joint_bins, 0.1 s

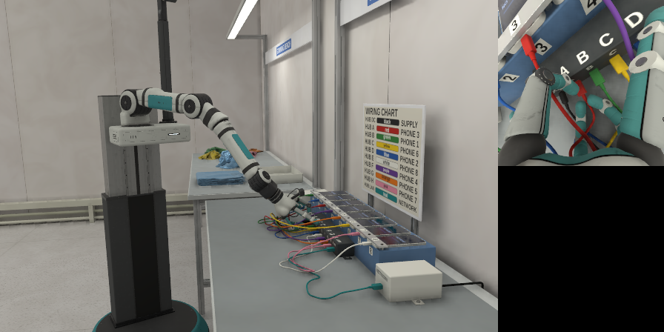R joints -28 87 53 86 27 64, 698 466 874, 27 65 -71, -28 -65 -71, 21, tips 0 -19 133, 112 -36 130, 11 15 133, -11 15 132, -112 -36 130. Torso joints 893. Base. Camera 1995 -510 1366, -86 48 -16, 49 87 -3

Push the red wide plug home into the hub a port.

128 128 128 128 128 128 22 128 128 128 128 128 128 128 128 128 128 128 128 128 128 128 128 128 128 128
